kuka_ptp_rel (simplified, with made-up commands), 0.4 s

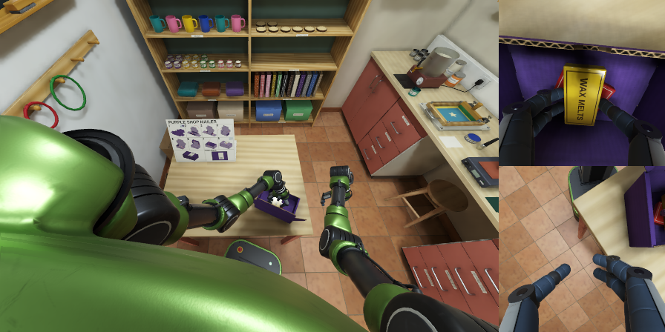R joints 1 20 61 -34 -97 -90, 516 -272 913, -25 11 -96, 10 99 8, 32, tips 0 -25 145, 12 24 147, -12 24 147. L joints -22 14 56 44 -71 96, 443 -9 835, -17 1 -98, -6 -100 0, 47, tips 0 32 145, 12 -32 146, -12 -32 147. Torso joints 822. Base. Camera 96 24 1812, 46 19 -86, 38 -93 0

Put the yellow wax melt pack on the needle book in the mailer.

R: GRIP(31.9)
L: GRIP(60.8)
L: SET_thumb({thumb_x 0.0, thumb_y 9.1, thumb_z 0.1})
L: SET_index({index_x 0.0, index_y -8.7, index_z -0.1})
L: SET_middle({middle_x 0.0, middle_y -7.8, middle_z 0.0})
